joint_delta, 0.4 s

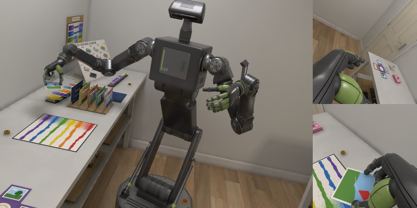R joints -11 50 39 101 65 -71 32, 425 -526 184, 32 46 -83, 81 -59 -1, 39, tips 15 11 124, 16 85 126, 6 45 63, -10 42 56, -22 42 51. L joints 7 36 37 132 74 -79 74, 420 299 367, 43 -86 -29, -88 -47 10, 96, tips 15 12 123, 21 -106 124, 4 -106 125, -13 -107 122, -28 -104 102. Torso joints 457. Base. Camera 1538 594 727, -85 -39 -36, -46 87 16

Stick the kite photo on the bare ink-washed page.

R573521385474560510431485t501516498i501484499m500500500r500499501l501500500 B500500500
